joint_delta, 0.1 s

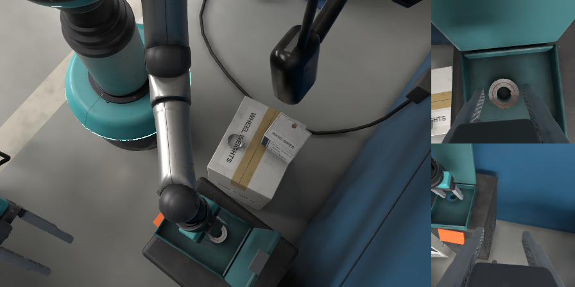R joints 104 46 -136 107 -126 8 -140, 484 -81 734, 47 56 -68, 77 -63 1, 52. L joints 23 -6 1 71 -22 -81 53, 477 202 536, 22 27 -94, 77 -63 0, 52. Torso joints 75. Camera 516 195 1473, -25 3 -97, 13 99 0

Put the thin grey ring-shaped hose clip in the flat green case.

L496496499561499447480504
